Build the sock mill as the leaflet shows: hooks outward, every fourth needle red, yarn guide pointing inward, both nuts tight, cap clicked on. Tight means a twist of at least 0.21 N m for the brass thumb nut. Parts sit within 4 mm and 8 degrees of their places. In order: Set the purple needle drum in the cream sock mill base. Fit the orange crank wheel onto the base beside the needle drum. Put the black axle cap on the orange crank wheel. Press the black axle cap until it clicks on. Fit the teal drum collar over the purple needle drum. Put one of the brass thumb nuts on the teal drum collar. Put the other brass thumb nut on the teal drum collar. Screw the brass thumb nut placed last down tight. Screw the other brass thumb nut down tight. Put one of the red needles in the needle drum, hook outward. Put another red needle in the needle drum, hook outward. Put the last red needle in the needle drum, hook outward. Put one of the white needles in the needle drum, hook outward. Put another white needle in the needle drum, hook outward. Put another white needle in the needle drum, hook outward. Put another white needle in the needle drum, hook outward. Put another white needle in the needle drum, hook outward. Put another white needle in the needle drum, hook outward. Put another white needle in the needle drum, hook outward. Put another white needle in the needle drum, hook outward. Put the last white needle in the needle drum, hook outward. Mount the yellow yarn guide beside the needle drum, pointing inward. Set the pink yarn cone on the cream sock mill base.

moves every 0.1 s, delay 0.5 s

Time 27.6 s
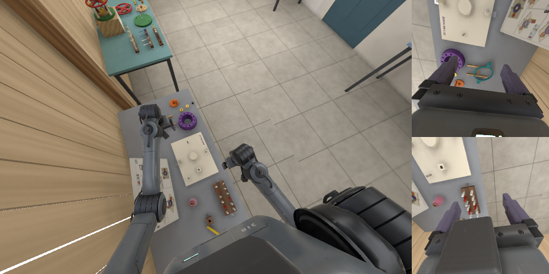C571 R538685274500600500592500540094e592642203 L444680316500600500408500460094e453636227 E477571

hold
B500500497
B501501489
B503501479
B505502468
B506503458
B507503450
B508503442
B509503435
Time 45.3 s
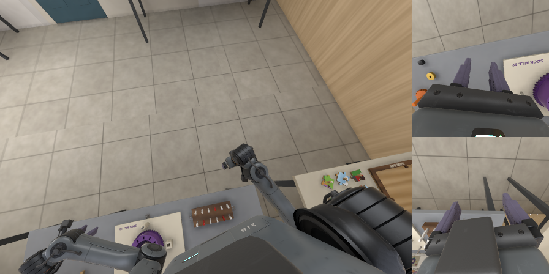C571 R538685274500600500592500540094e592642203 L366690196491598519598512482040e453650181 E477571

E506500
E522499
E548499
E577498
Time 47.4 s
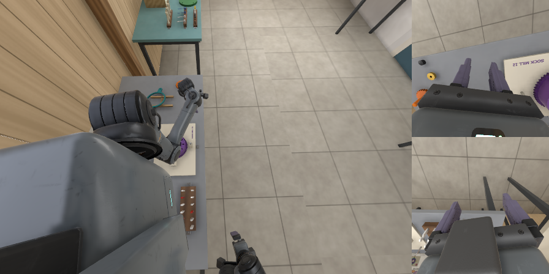C569 R535686189500600500520500402094e454643150 L494690373521598505462513408040e462650291 E579568

hold
L494500515499496498500
L487499532499491497500
L482497548498488495500
L478498556497486494500
L477498559497484494500
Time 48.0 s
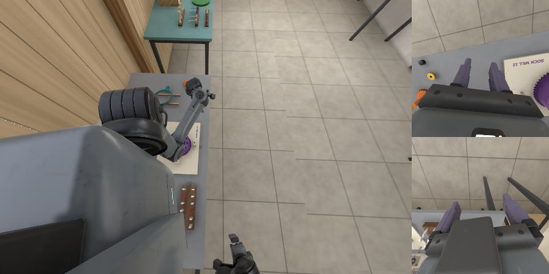C569 R534686188500600500518500402094e452643151 L498690374521598504460513409040e463651292 E580568

L476498559497484494500
L476498559497484494500
L476498560496484494500
L475498560496485494500
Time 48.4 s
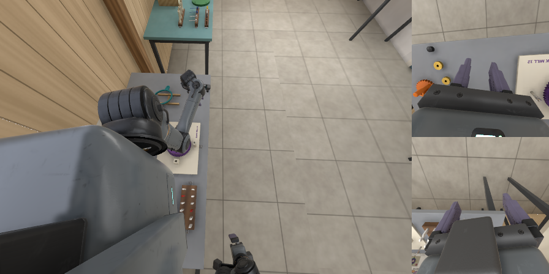C569 R534686188500600500518500402094e452643152 L490690393527596505477511403040e473648307 E580568

L476499557496485495500
L481505544497488496500
L488510529498492497500
L494508514
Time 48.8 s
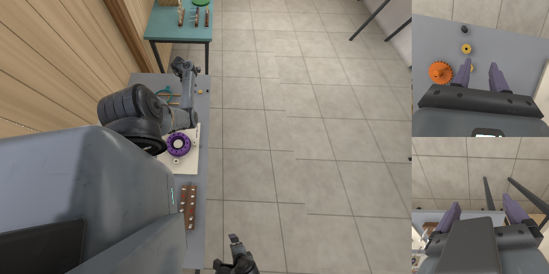C569 R534686188500600500518500402094e452643152 L479689419536593507503506400040e480635333 E580568

hold
hold
L500501500
hold
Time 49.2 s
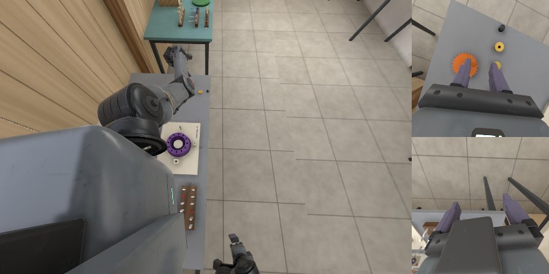C569 R534686188500600500518500402094e452643152 L472691438542591508520499402040e473617354 E580568

L500501500
L501508501
L503516501500499501500
L505518501
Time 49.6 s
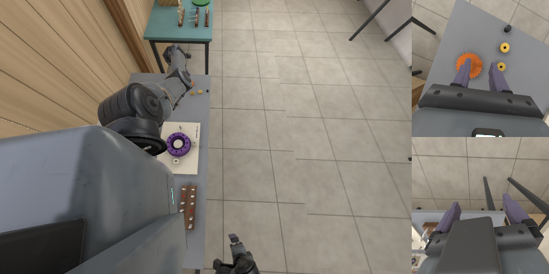C569 R534686188500600500518500402094e452643152 L471692439541591509521500402040e472615355 E580568

L506516502
L504509502
hold
hold
L501501500500500500460
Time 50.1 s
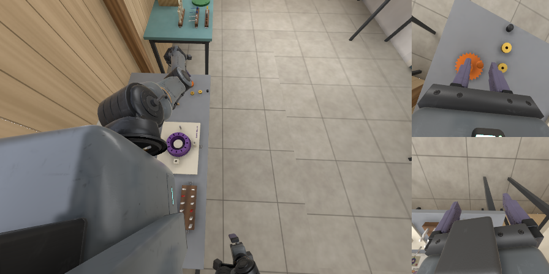C569 R534686188500600500518500402094e452643151 L472697440540591509522500402040e471614356 E580568

hold
hold
L499499500
hold
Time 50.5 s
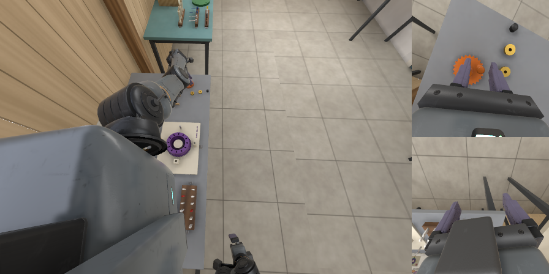C569 R534686188500600500518500402094e452643151 L473700440540591509522500402040e469613357 E580568

hold
hold
hold
L501487498502503500500
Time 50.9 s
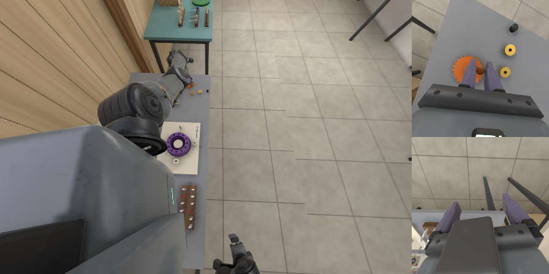C569 R534686188500600500518500402094e452643151 L473700440540591509522500402015e469613357 E580568

L502475494504508502500
L507476486509520506500
L511481477515533510500
L514489470518541512500
L516494468518545513500
L515497469517546514500
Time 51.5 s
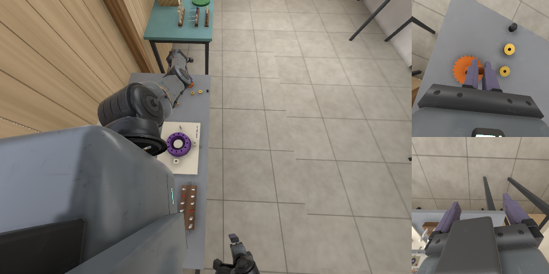C569 R534686188500600500518500402094e452643151 L473696439540591510518503402015e474617354 E580568

L514497470516547515500
L514498469514547515500
L514498469512546515500
L514498469511546516500
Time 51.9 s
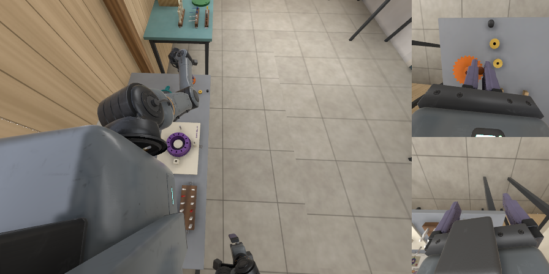C569 R534686188500600500518500402094e452643151 L478689429531594513466524409015e481633335 E580568

L513498470510545516500
L511498475507538514500
L508498482504529511500
L505499491502516506500
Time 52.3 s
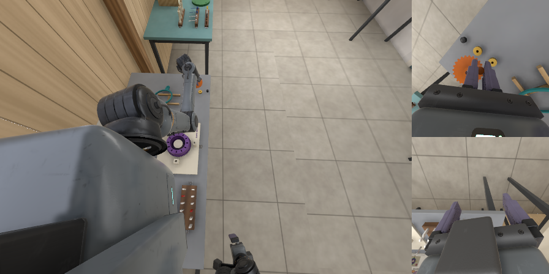C569 R534686188500600500518500402094e452643151 L485688415519597517411524461015e477644316 E580568

L502500498501505501500
L501500500
hold
B500500501
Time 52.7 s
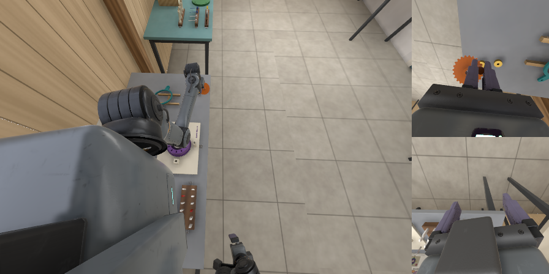C569 R534686188500600500518500402094e452643152 L490687403508597521403503524015e467649304 E580568

B498497509
B495492524
B491487540
B489483553
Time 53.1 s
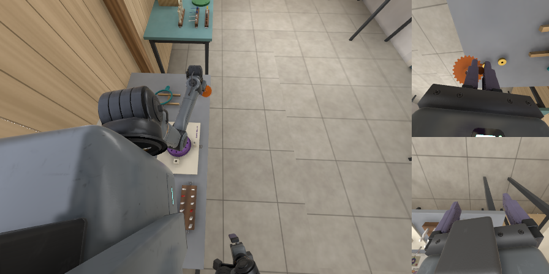C569 R534686188500600500518500402094e452643151 L491687402507597522406500533015e467649304 E580568

B488480561
B487480563
B488481558
B490484548
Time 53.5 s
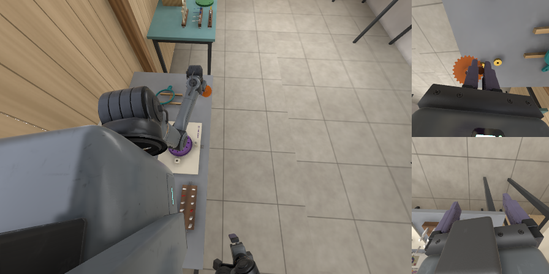C569 R534686188500600500518500402094e453643150 L492686402507597522406500533015e465649303 E580568

B493489534
B497495517
hold
hold
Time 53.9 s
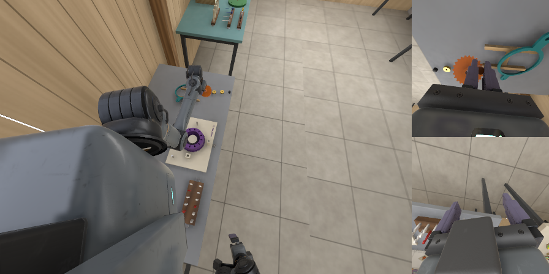C569 R534686188500600500518500402094e453643150 L491687402508597522406500533015e465649302 E580568

hold
hold
hold
hold
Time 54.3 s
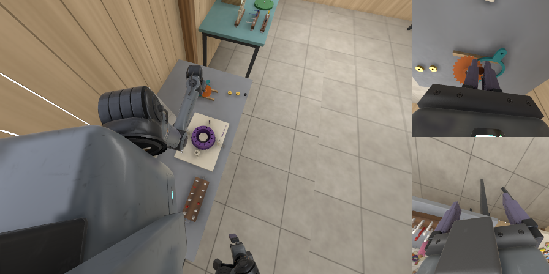C569 R534686188500600500518500402094e452643152 L491687402508597522406500533015e467649304 E580568

L504497491502514506500
L508495481503529512500
L511494473503540516500
L514492469502548519500
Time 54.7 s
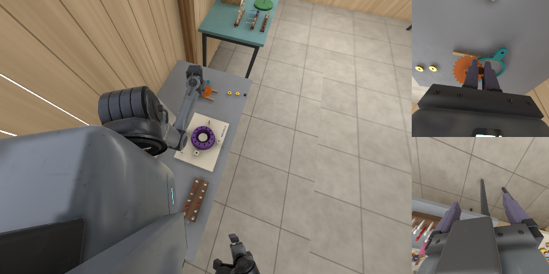C569 R534686188500600500518500402094e452643152 L491687402507597522405500533015e467649304 E580568

L515491467501551522500
L515491467500551522500
L514492467497550523500
L515492467495550524500
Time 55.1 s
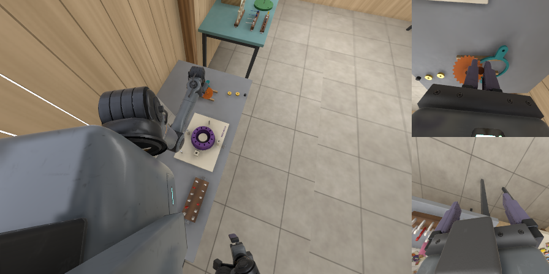C569 R534686188500600500518500402094e452643151 L494685396502597523420487559015e458649301 E580568

L515494468493550524500
L515498469492547523500
L512508475493537519500
L508515483495525514500
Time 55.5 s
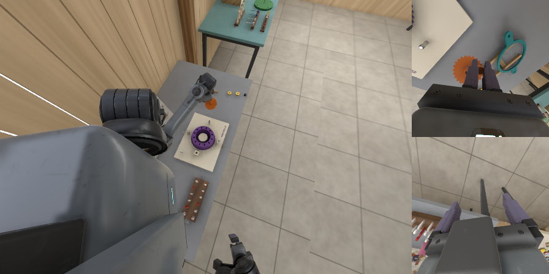C569 R534686188500600500518500402094e452643151 L500681382489595528491471595015e446648302 E580568

L503511492497513507500
L501504498
hold
hold
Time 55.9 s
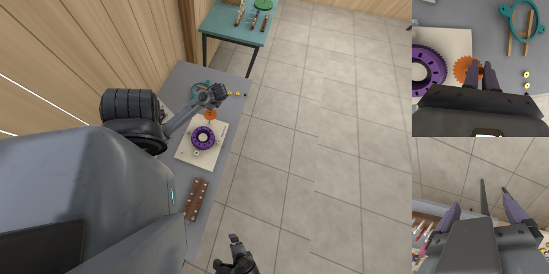C569 R534686188500600500518500402094e452643151 L507680367476592531565491576015e446647304 E580568

hold
hold
L501502499501500501500
L502504498502500501500
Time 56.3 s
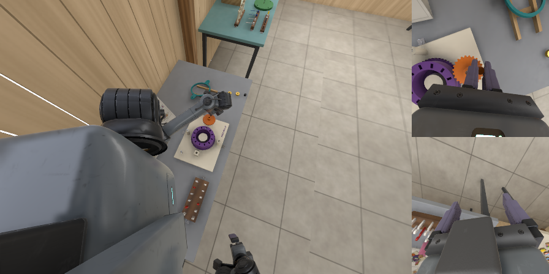C569 R534686188500600500518500402094e452643151 L508684364473591532577500564015e446647305 E580568

L501503499
L500502500
L500504500
L500506500
L500504500
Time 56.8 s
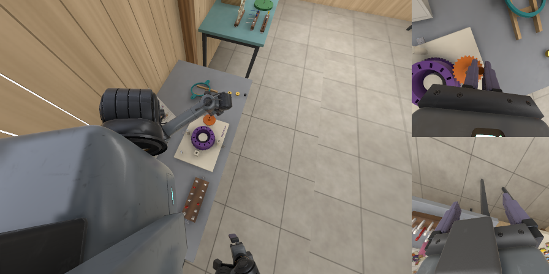C569 R534686188500600500518500402094e452643151 L509685364472590534577500564015e445647306 E580568

hold
hold
L500509500
L500519500
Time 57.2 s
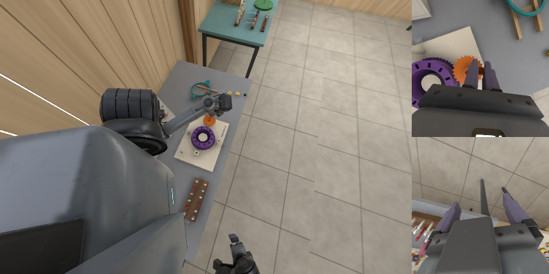C569 R534686188500600500518500402094e452643151 L509687364472590534577500564015e444647307 E580568

L500522500
L500520500
L500512500
hold
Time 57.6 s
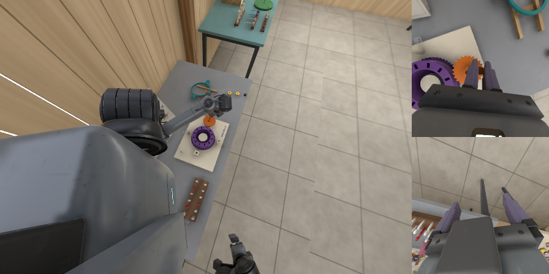C569 R534686188500600500518500402094e452643151 L509689364472590534577500564015e444646307 E580568

hold
L500500500501500500519
hold
hold
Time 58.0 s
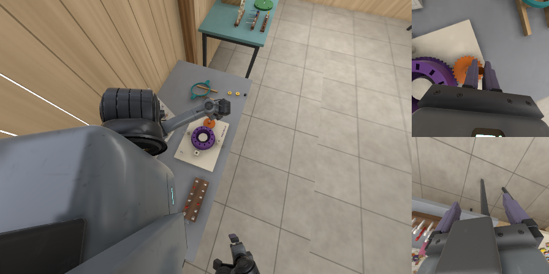C569 R534686188500600500518500402094e452643151 L509697364472590534577500564015e442645310 E580568

hold
hold
hold
L501498499
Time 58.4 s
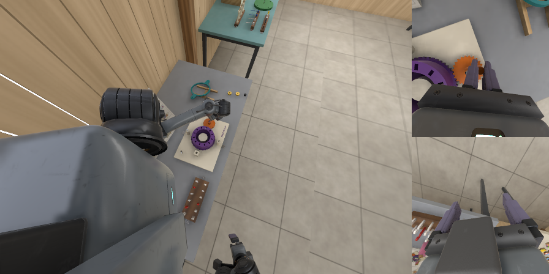C569 R534686188500600500518500402094e452643151 L509697364472590534577499564018e442645310 E580568

L504489496
L505479495499500500500
L502478504498499499500
L497482517497498497500
L492492533496498495500
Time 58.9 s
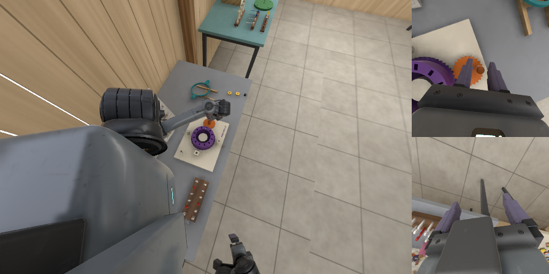C569 R534686188500600500518500402094e452643151 L509697364472590534577499564034e442645311 E580568

L489503544494497494500
L488508549493496493500
L489509547494496493500
L490507539495497494500
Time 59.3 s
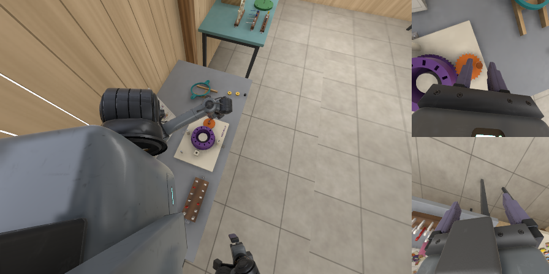C569 R534686188500600500518500402094e452643152 L510689365473591532576499565034e446647306 E580568

L492504528497498496500
L497503515499499498500
L499501505
hold
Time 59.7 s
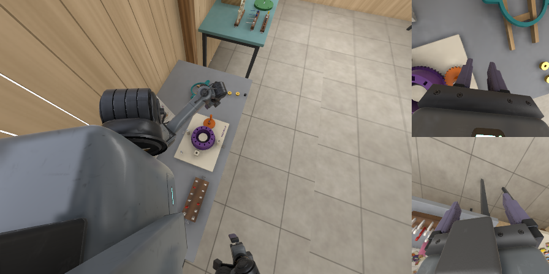C569 R534686188500600500518500402094e452643151 L505690384481596522573498569034e457648308 E580568

hold
B501500499
B508500495
B521499489
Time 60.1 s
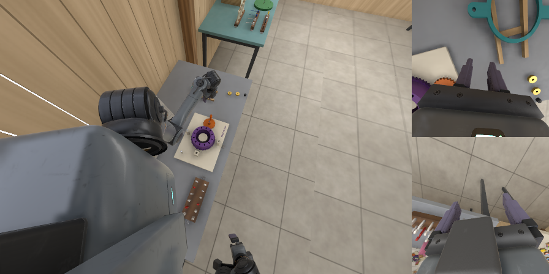C569 R534686188500600500518500402094e452643151 L502692394486597517571498571034e461647311 E580568

B535497481
B547496474
B554495470
B557495468
